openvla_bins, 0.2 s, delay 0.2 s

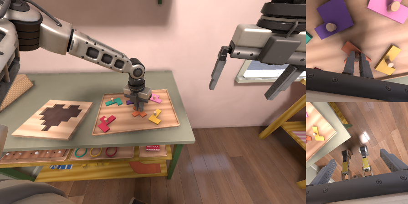R 204 -32 268, 0 74 68, 95 21 -23, 110. L -66 32 560, 0 73 68, 93 24 -26, 13. Base. Camera 1251, 0 -74 -68

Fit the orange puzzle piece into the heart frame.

128 128 128 128 128 128 255 116 114 113 128 121 121 22 128 128 128
